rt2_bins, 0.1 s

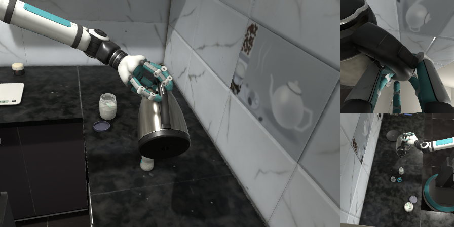R -84 -625 445, -62 -71 -33, -70 31 65, 37, tips 0 -8 139, 26 -14 145, 13 18 152, -30 39 148, -10 -4 146. Camera -779 -377 854, 78 -31 -55, -29 -95 12

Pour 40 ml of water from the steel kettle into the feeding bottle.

0 128 128 136 128 128 128 219 128 128 128 128 128 128 128 128 128 128 128 128 128 128 128
